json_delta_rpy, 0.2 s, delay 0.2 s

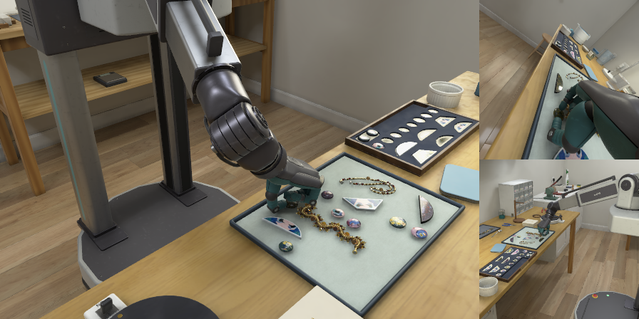R 612 -78 754, 1 3 -100, 24 97 4, 2, tips 18 31 104, 19 63 105, 7 33 76, -8 29 71, -17 31 62. Base. Camera 989 -553 1234, -63 57 -53, 67 74 0

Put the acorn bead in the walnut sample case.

{"arm": {"position": {"x": 0.3, "y": -0.8, "z": 3.1}, "grip": 0.00}}
